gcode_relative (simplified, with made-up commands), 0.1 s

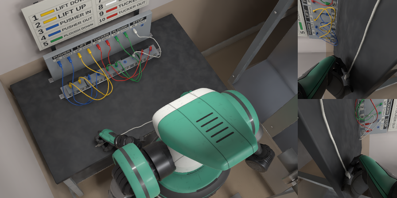R 258 -279 1, 4 -67 -74, 100 7 0, 9, tips 17 30 106, 18 64 107, 7 44 74, -10 40 66, -21 39 60. L 280 232 1, 3 67 -74, -100 4 -1, 10, tips 17 -30 106, 18 -65 108, 6 -44 74, -10 -40 66, -21 -39 60. Base. Camera -141 326 1492, 31 -26 -91, -51 -86 7

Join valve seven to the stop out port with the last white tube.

T1 G91 G1 X0.0 Y0.0 Z0.0 A0.0 B0.0 C0.0 S4.8
T1 M100 (thumb) 0.0 2.0 0.0
T1 M100 (index) 0.2 -1.9 0.3
T2 G91 G1 X0.0 Y0.0 Z0.0 A0.0 B0.2 C0.1 S4.7
T2 M100 (thumb) 0.0 -2.5 -0.1
T2 M100 (index) 0.5 2.3 -0.1
